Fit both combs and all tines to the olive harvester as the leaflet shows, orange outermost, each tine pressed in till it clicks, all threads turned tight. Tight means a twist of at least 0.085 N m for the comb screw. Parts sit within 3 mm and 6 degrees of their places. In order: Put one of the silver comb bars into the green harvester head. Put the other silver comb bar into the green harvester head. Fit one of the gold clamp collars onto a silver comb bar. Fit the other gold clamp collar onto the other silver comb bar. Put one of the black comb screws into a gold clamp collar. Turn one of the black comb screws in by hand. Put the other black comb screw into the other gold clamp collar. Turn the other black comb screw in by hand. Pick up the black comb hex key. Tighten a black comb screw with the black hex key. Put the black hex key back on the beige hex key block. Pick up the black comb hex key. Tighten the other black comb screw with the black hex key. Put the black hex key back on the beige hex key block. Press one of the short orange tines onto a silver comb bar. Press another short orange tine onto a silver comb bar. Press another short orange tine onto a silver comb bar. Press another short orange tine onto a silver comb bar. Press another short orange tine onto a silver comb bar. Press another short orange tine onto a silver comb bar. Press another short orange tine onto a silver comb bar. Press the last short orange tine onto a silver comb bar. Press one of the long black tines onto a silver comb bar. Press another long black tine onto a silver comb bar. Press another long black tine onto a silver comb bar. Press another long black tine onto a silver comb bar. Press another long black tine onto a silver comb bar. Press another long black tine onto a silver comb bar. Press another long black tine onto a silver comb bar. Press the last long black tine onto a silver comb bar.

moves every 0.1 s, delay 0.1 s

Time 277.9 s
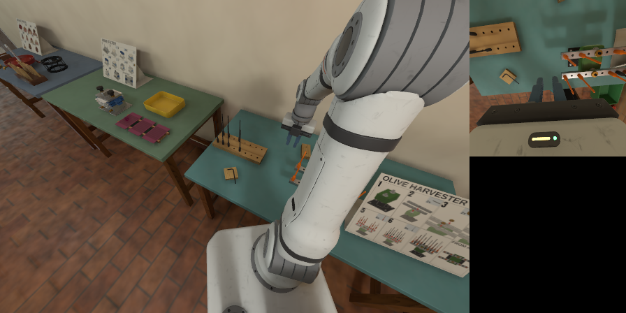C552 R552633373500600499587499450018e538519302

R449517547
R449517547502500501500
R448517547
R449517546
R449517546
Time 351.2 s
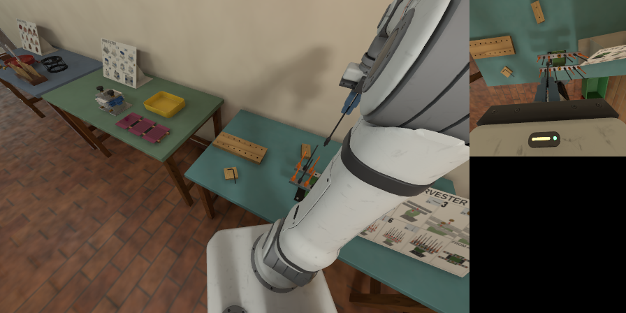C552 R589589357499600501587501450003e539514280

R512566492
R505565497
R501551499
R500534500
R500518500500500500500
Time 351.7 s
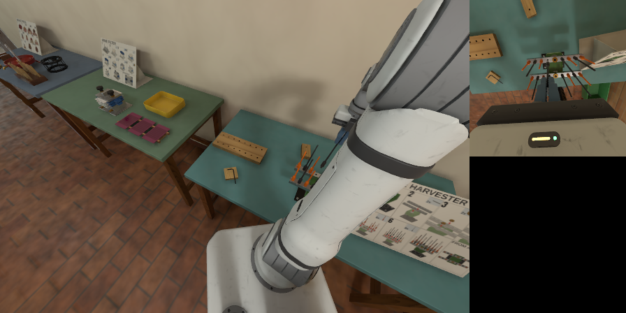C552 R592616355500600501587500450003e545515287

R500510500
hold
hold
hold
hold
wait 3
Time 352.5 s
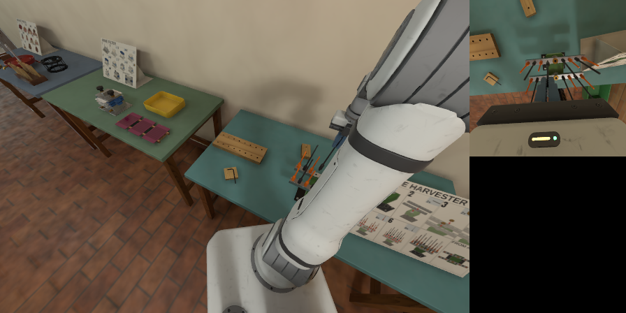C552 R592618355500600500587500450003e545516288

R499507499
R498515498
R498518498
R499516499
R500514500
R500513500
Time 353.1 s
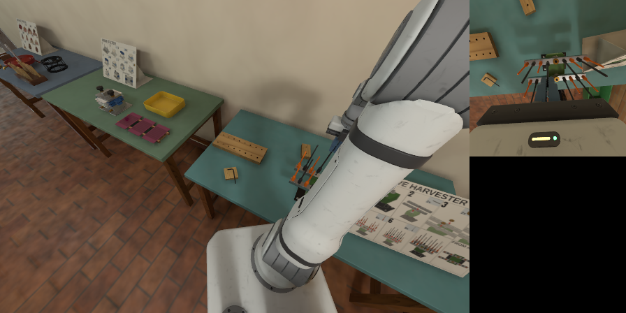C552 R592625355500600500587500450003e547516291

R500512500
R499511500
R500510500
R500509500
hold
